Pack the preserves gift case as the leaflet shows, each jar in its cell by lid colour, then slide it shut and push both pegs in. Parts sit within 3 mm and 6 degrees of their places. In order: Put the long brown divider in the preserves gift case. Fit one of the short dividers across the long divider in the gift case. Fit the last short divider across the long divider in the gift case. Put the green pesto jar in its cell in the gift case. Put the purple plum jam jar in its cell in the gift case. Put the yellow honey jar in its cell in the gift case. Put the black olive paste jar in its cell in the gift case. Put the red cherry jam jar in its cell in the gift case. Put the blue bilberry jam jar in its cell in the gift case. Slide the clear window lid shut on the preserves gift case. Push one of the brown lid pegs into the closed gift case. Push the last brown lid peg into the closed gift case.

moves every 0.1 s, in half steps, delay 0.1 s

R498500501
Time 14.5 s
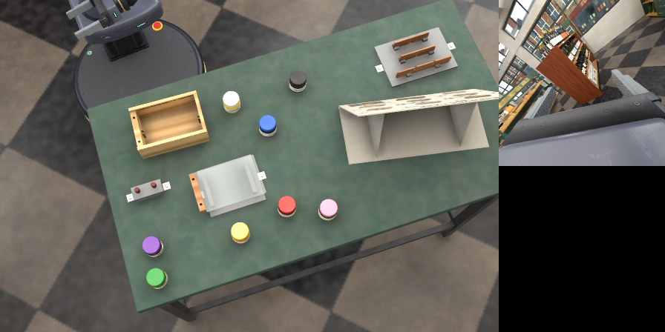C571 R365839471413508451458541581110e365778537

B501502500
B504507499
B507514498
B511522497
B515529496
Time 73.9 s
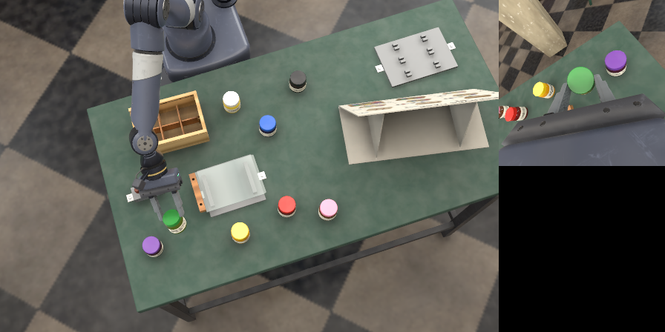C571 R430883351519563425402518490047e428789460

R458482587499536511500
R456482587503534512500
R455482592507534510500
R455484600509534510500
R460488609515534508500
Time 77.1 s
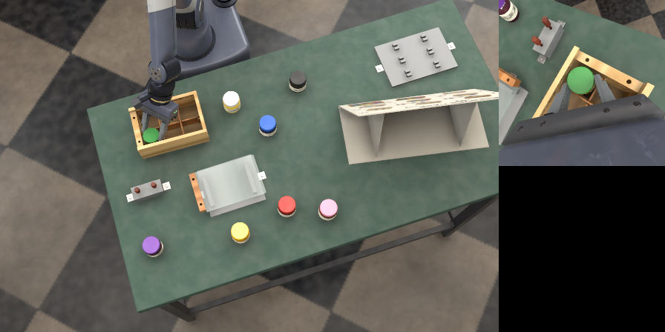C571 R411898412472582450413500549047e433779488

hold
hold
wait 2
R501502502
R501504502500500500514
R499502502500500500504
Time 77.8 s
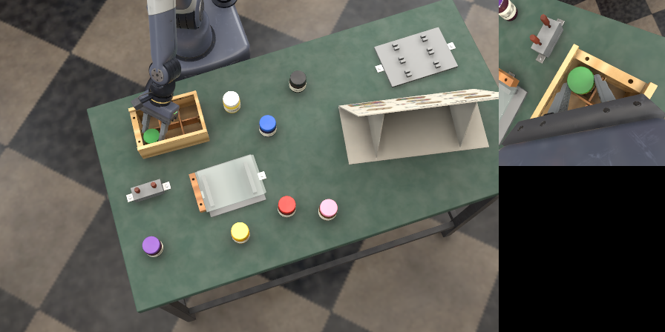C571 R411899413472582450413500549049e433779486

R499498502
R498482501
R500466500
R500454500
R498450494
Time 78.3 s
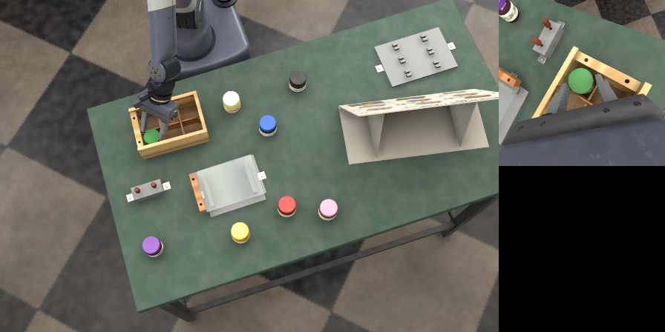C571 R411894413472582450413500549051e433778494

R492456465492496502500
R485464432485490506517
R482476407481484507500
R486486398481480505500
R494496396480474502500
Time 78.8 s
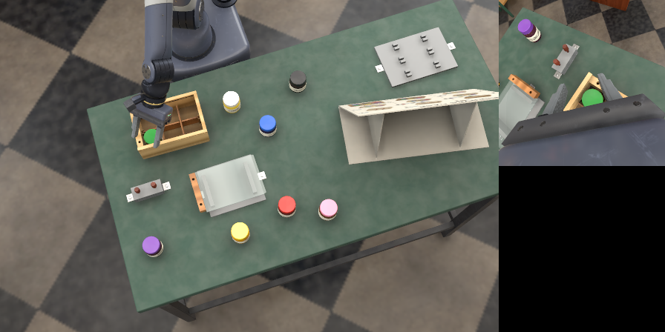C571 R408885397473575439409501541068e432779488

R502500396483470499500
R508504396487470497500
R511508399491468496500
R515510398495464495500
R520512395498462494500
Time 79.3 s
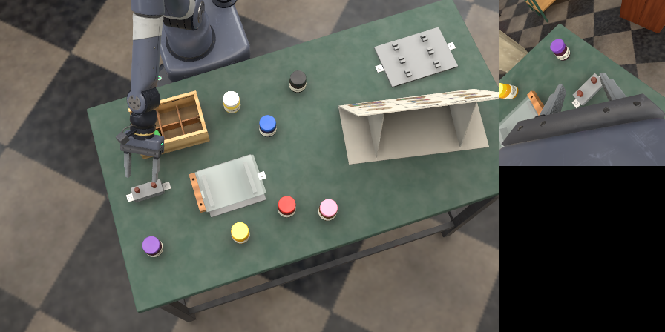C571 R408886370493566425401505514068e425786467

R522514394503462497500
R523514396504462501500
R519512399507464504500
R518512401509466510500
R514510423507474510500
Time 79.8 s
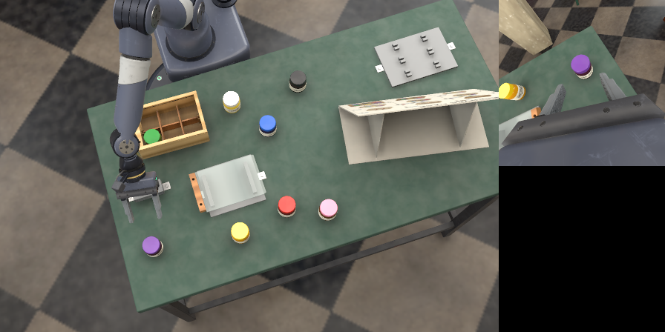C571 R413890341517570431402504480068e420800446

R511506449505484509500
R505500474504492505500
hold
hold
R499498502498500501500
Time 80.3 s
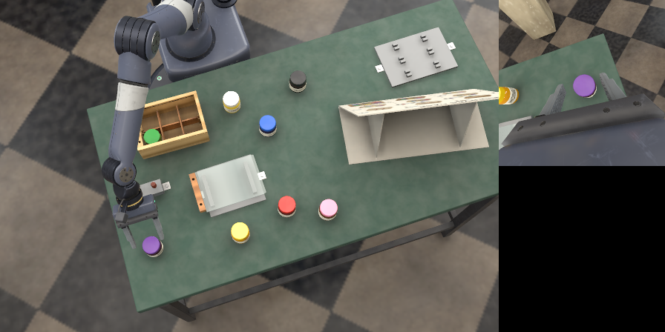C571 R414891331520574436405500470068e419805440

hold
hold
R501498502
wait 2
R503496503
hold
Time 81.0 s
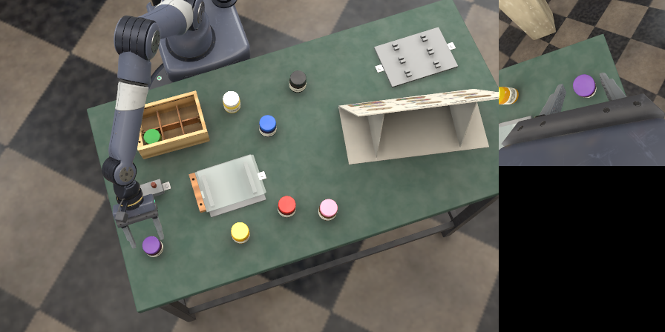C571 R414891331520574435405500470068e419805440

hold
hold
R499516502
R499534502
R499540502
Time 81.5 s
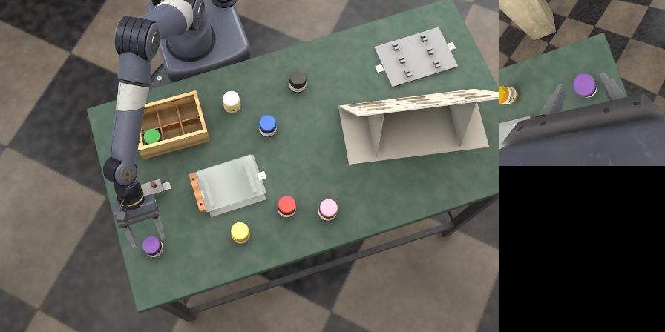C571 R415895331520574435405500470068e419806439

R499536502
R499524502
R501510502
R501504502
hold
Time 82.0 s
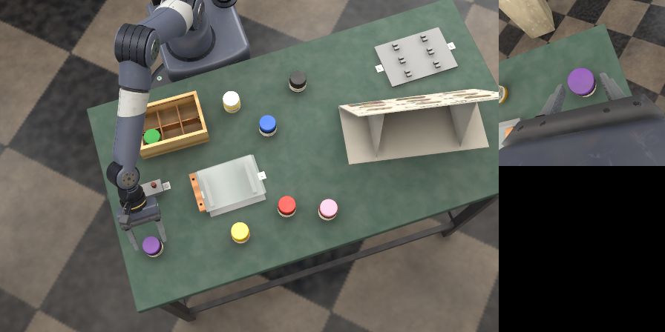C571 R414900331520574435405500470068e419809437

hold
R499498502500500500469
hold
hold
hold
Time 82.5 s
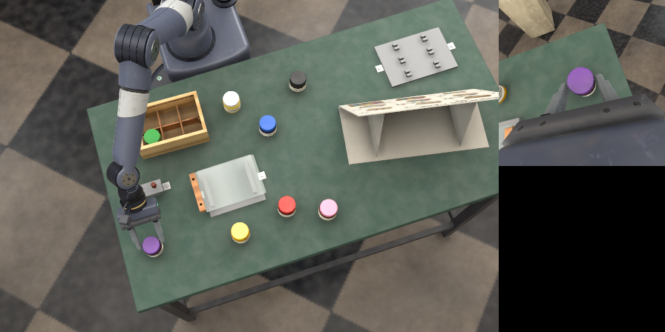C571 R414901331520574435405500470048e419809437

R501498502
hold
R501494502
R501482502
R501466502
R501462502
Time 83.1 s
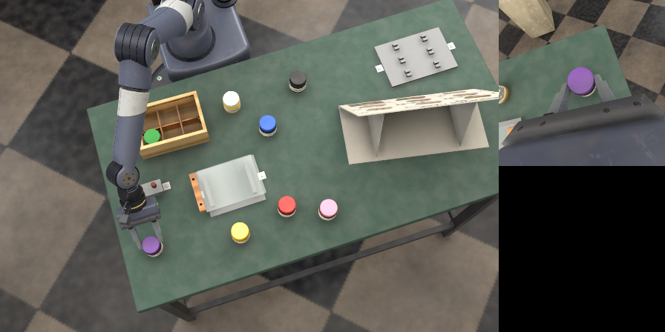C571 R414897331520574436405500470048e419807438

R499466502
R499478502
hold
hold
hold
R504492522500494500500
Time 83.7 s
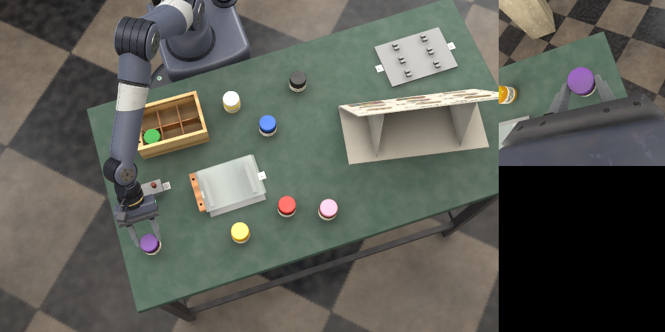C571 R414893331520574436405500470048e419805440

R509486547500488500500
R513478575500482500500
R518474593499478498500
R523468604499474498500
R524466608502472499500
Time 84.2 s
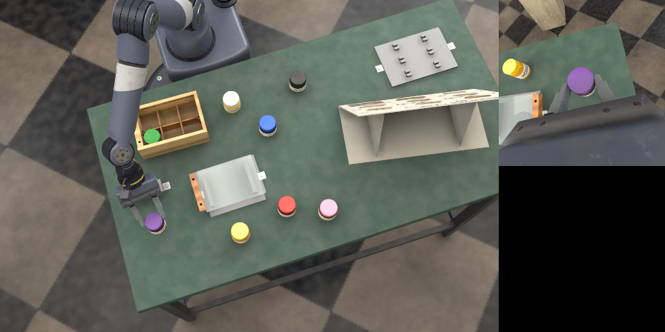C571 R419888351531573440411500454048e420795452

R526464607502472499500
R527462605500470500500
R529462602499466498500
R527466605501464498500
R522478608502464499500
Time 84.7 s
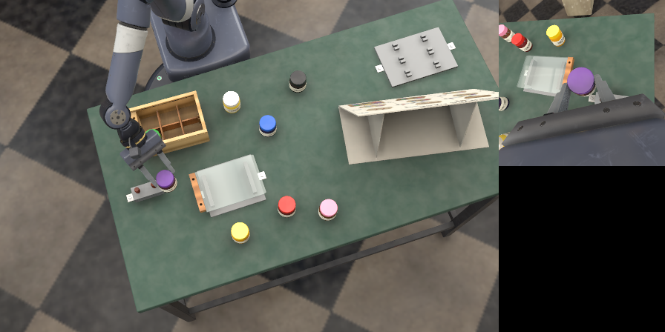C571 R427878379547573451428500431048e422784471

R517490612500466500500
R510502609500470500500
R506508604500472500500
R506508579501478502500
R502506553501486502500
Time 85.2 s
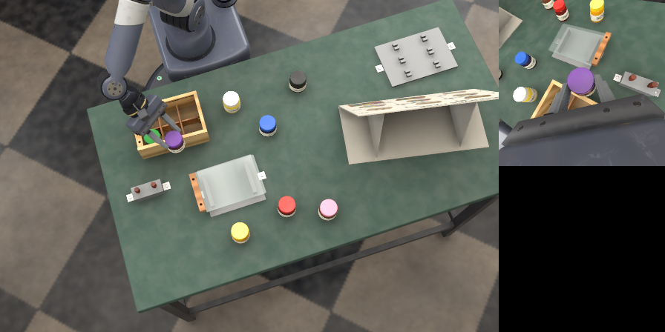C571 R430878405557574464448498414048e425780484

R501504527502492499500
hold
hold
hold
hold
hold
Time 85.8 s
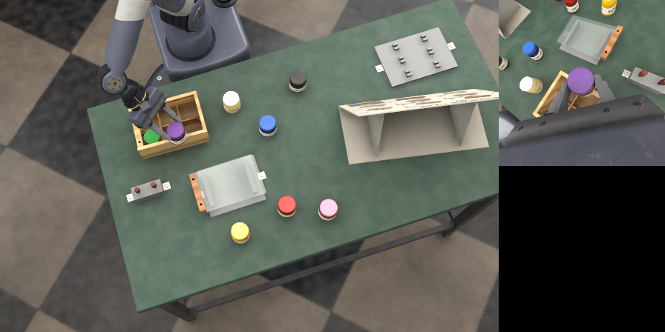C571 R431879409558574467451499413048e425780485

R498498501
R498500501
R498500501
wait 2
R515498523
R531500543
R538506556
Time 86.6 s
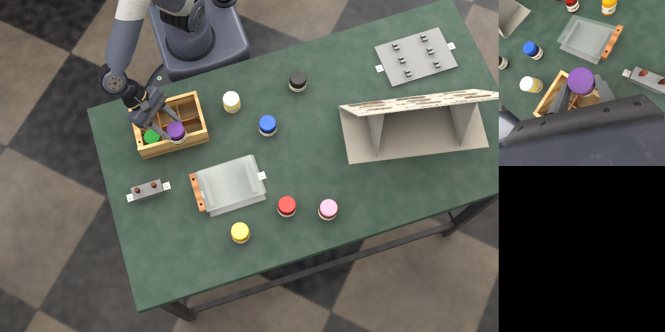C571 R433879412558574467451499413048e427779489

R538516556
R524530535
R508542512
R498550501
R498550501
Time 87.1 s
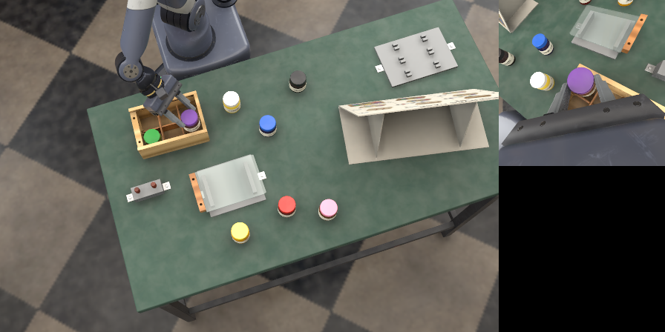C571 R439887420558574467451499413048e427779488

R500544500
R500538500
R498530501
R499522502
R501512502
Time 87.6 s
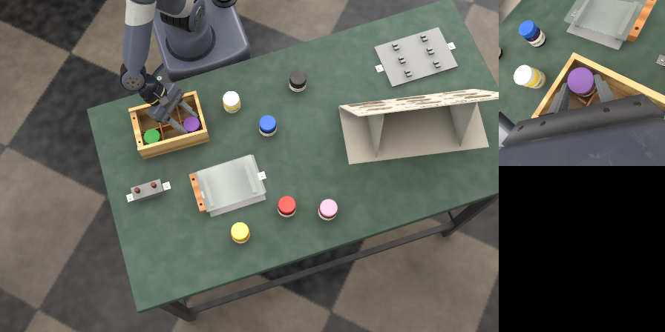C571 R439898420558574467451499413048e423782479

hold
hold
hold
R498498499
R498500499500500500514
R498502499500500500504
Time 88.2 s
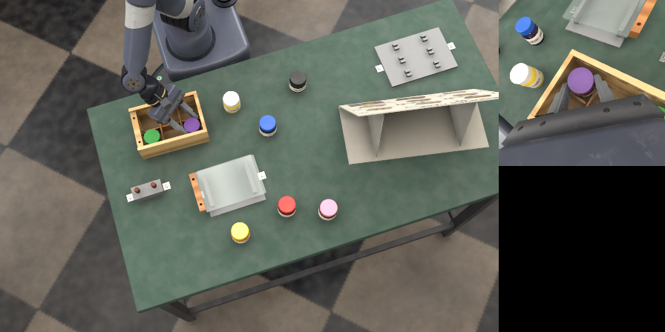C571 R439899420558574467451499413048e422782478

R500498500
R500482500
R501466502
R500454500
R501448496
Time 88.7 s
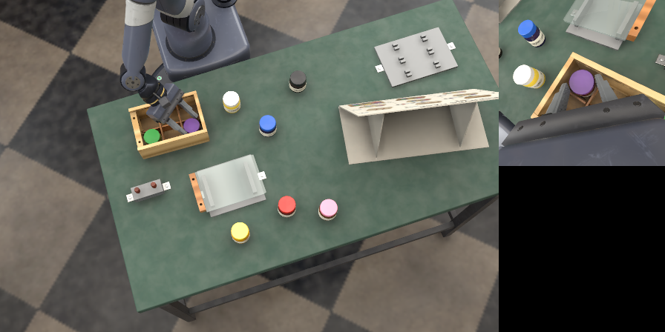C571 R439894420558574467451499413052e425780484

R506456471508494500500
R512468445519488501516
R515482421526488505500
R520488409530488510500
R525494404531490514500
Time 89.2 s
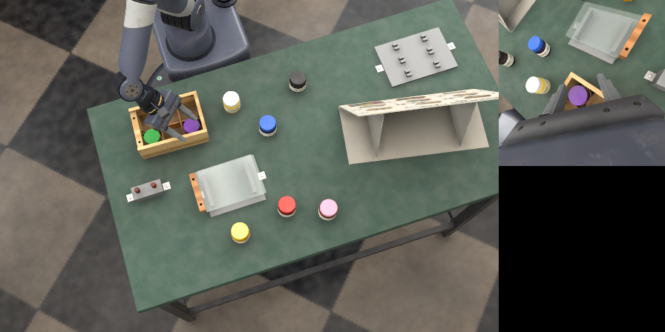C571 R441885407558579483458511410068e426783475

R529498403530494519500
R533502403525498522500
R539504408520500526500
R544508411516502529500
R548510414512506530500
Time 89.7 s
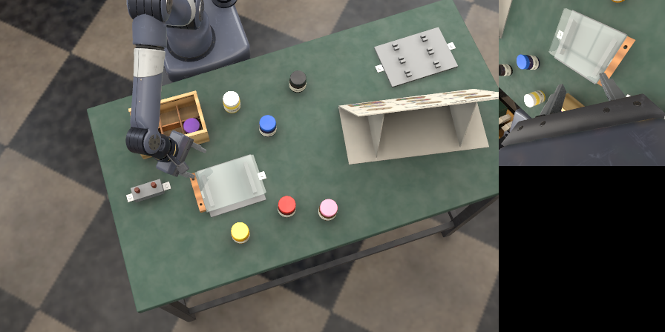C571 R450886381542591507457526413068e432795450

R551512415509510531500
R555512416505514532500
R559512415498516532500
R559512415494518531500
R558510417489520526500
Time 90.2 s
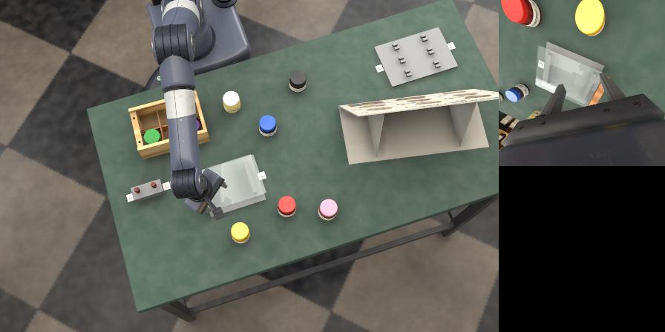C571 R465889357515598510441517421068e446814431

R556510424485520521500
R543506444485516514500
R529504463488510508500
R512498482492504502500
hold
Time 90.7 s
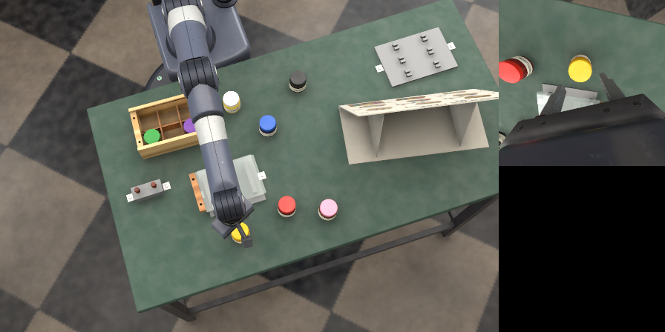C571 R476892341501600500429500429068e455829424

hold
R499498502500500500500
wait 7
R499516504
R500534506
R499538504
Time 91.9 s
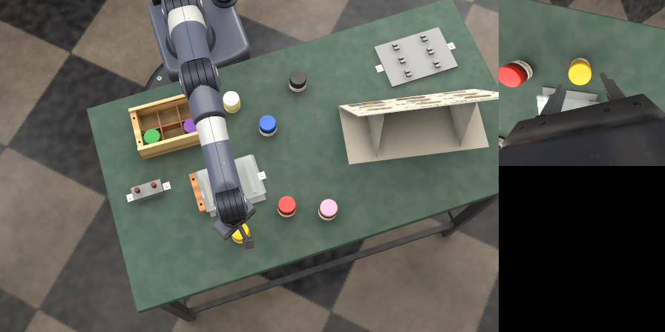C571 R476894342500600499429500430068e455829424

R499534502
R499524502
R499512502
hold
hold
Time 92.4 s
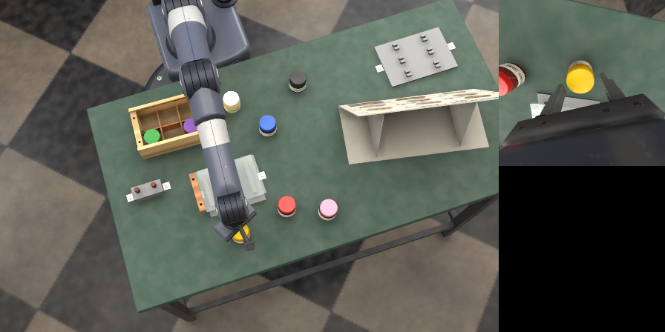C571 R476901342500600499429500430068e455830424

R498498501500500500469
hold
hold
hold
hold
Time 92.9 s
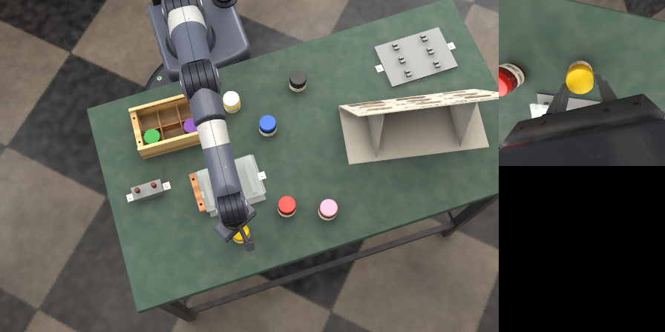C571 R476901342500600499429500430048e455830423

hold
R501496502
R501482502
R499468502
R499462502
R498466501
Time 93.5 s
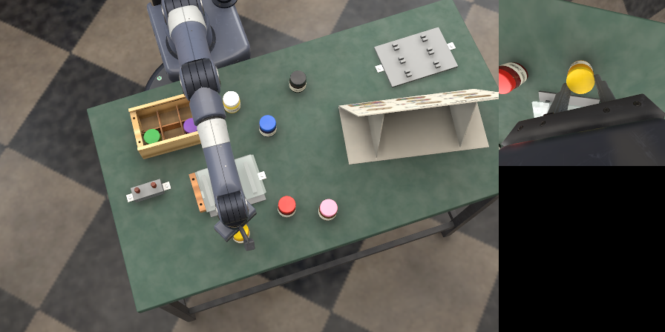C571 R476897342500600499429500430048e455829424

R498478501
hold
hold
hold
R488482516500496500500
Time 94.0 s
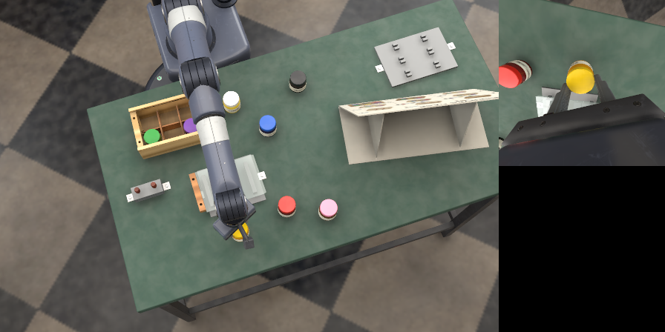C571 R476893342500600499429500430048e455829424

R474466532500490500500
R454450552499486498500
R442448566500482500500
R433448579500482500500
R434458583500484500500
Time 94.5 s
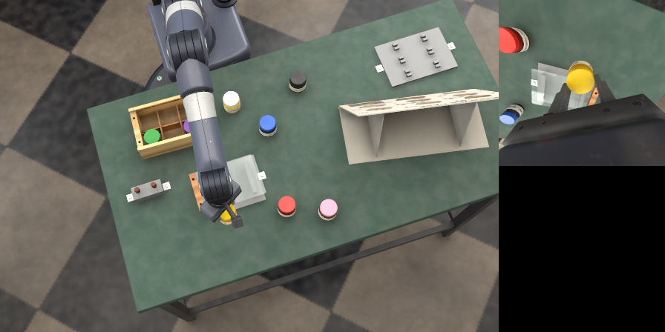C571 R464882356501600499439499421048e447806439

R433468585502486499500
R431474588502488501500
R430480592502492501500
R432486592502494499500
R432492592502494499500
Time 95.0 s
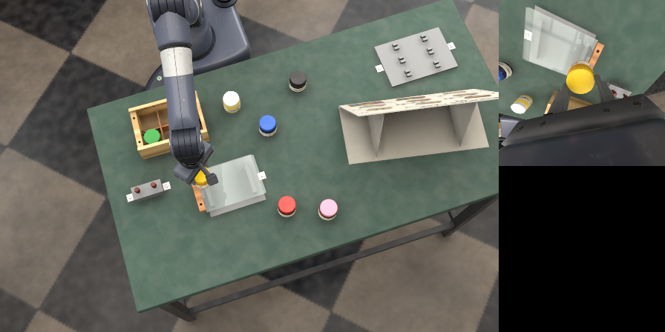C571 R447876380501600499447500415048e439789460

R433494594
R435498595501496502500
R439502592500496500500
R440506591500496500500
R444510588
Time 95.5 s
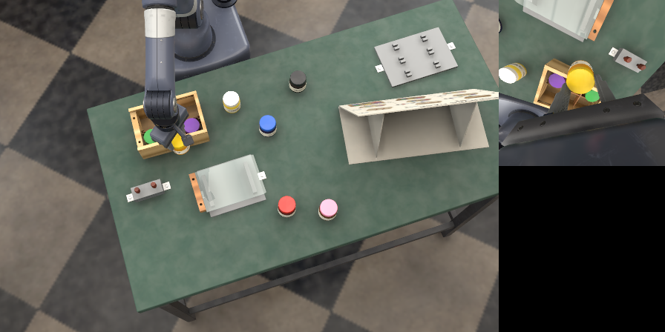C571 R430877406501600499451500413048e433780482

R459510568500498500500
R473508545
R488504522
hold
hold
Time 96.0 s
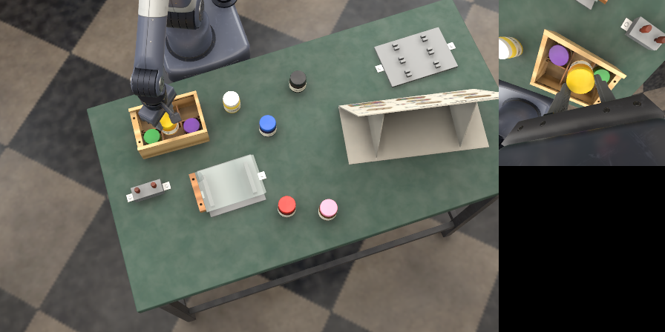C571 R424879417500600499451500413048e433779490

hold
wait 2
R499498498
hold
R500500500
hold
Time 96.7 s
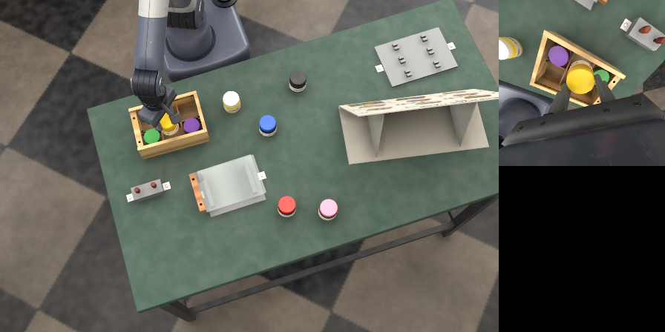C571 R424879416500600499451500413048e433779490

hold
R501518502
R501540502
R501554502
R501558502
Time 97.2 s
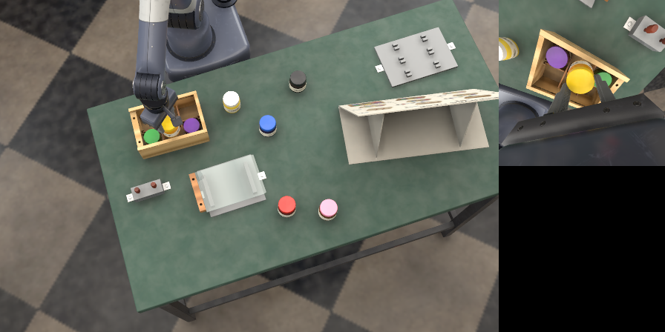C571 R424887417500600499451500413048e432779486

R501554502
R498548501
R498538501
R500524500
R501510502
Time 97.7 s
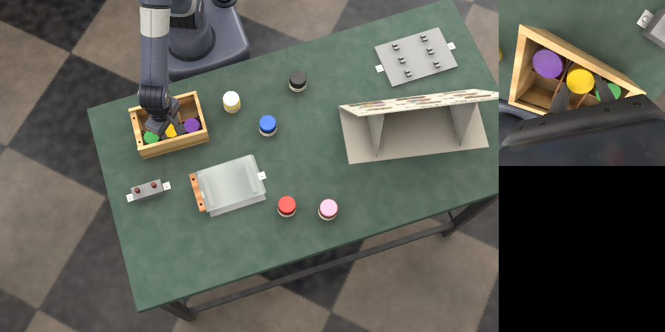C571 R424899416500600499451500413048e431782478

hold
hold
hold
R498500501
R498502499500500500514
R498502499500500500503
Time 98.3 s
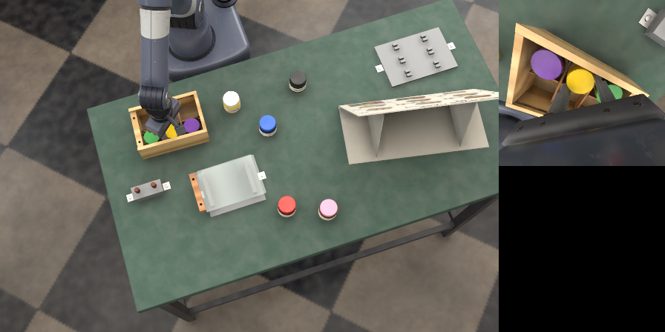C571 R424899416500600499451500413048e431782477

R500498500
R500484500
R500470500
R498460501
R503456503
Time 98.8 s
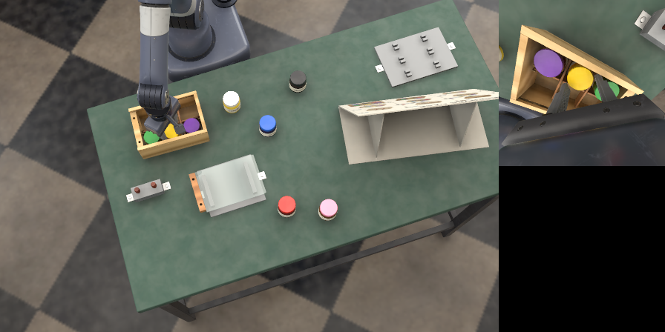C571 R424894416500600499451499413051e432781481

R530458517497496497500
R558466529495492491517
R580476542496490485500
R590484547495488483500
R595490548495488483500
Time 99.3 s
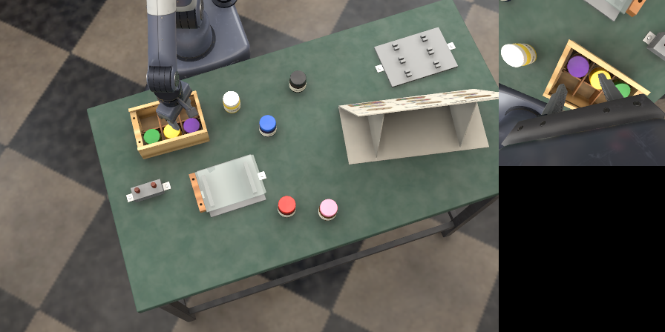C571 R440886424509599495458500409068e434778496

R598496547496488485500
R600500545496490487500
R600502547496492487500
R598506545497494488500
R597508543497496490500
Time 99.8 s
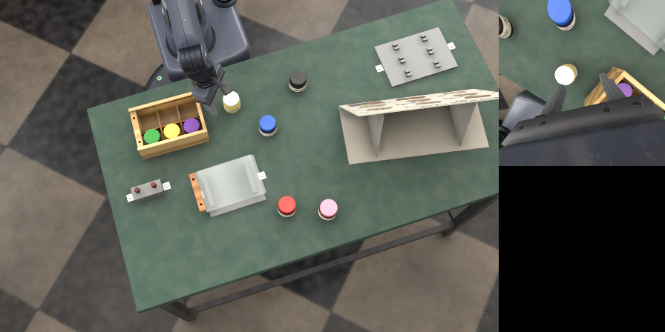C571 R467886436521597492466500406068e434778504

R599508543497496490500
R599510543497494490500
R597510543497494490500
R597510543499494490500
R596510546499494488500
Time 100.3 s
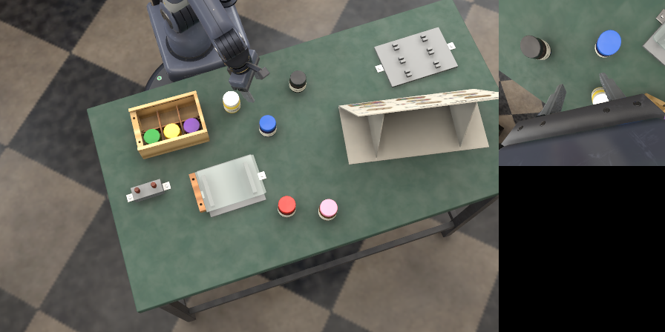C571 R495888447528595491471500404068e436778502

R596512548496494487500
R594510546496494487500
R587510544499492488500
R566508535499494490500
R544504523498496492500
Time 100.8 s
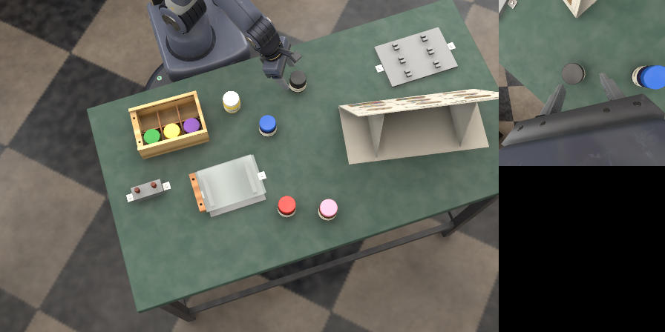C571 R518891458538592490476499403068e444778497

R522502511498498494500
R507500504
hold
hold
R496516501
